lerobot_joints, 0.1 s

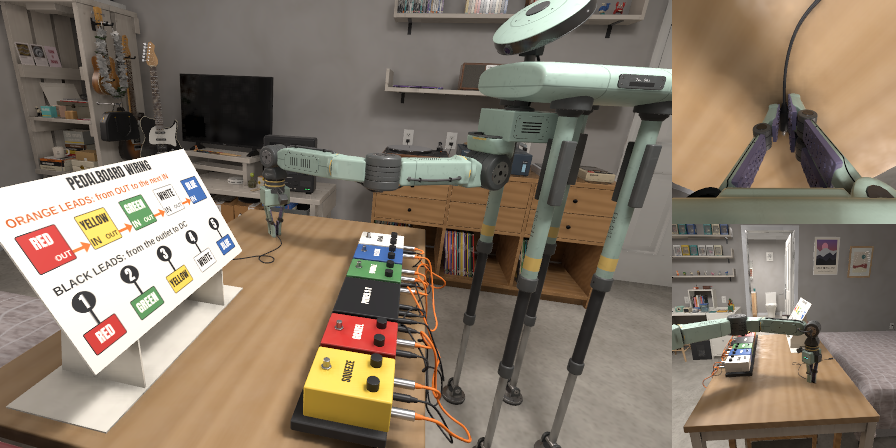R joints -25 91 91 65 -92 -89 25, 864 -87 779, 0 0 -100, 91 41 0, 9. Torso joints 601. Base. Camera 773 1084 1216, -9 -94 -33, -100 8 5
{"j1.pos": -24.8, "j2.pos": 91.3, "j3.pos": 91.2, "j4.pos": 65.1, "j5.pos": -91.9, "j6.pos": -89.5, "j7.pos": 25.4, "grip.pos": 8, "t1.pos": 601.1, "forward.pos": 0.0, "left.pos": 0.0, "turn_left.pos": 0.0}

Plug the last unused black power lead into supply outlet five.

{"j1.pos": -24.8, "j2.pos": 92.8, "j3.pos": 92.2, "j4.pos": 65.1, "j5.pos": -93.7, "j6.pos": -89.2, "j7.pos": 25.4, "grip.pos": 0, "t1.pos": 598.8, "forward.pos": 0.2, "left.pos": 0.0, "turn_left.pos": 0.0}
